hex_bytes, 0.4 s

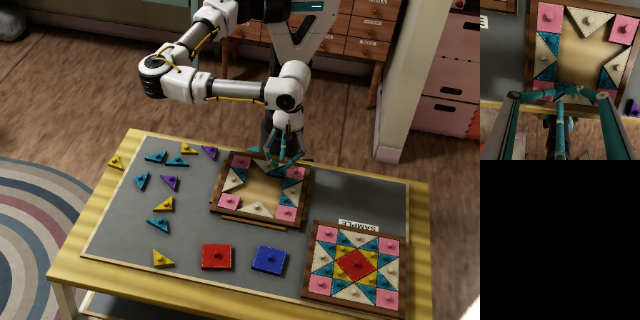R 174 1109 1158, 0 100 0, -82 0 57, 22, tips 0 -18 200, 15 9 199, -15 9 200. Base. Camera 1992, 3 69 72, 100 -5 0

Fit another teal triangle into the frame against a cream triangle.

8008027CF800800800E00800800800800800800800800800800800800
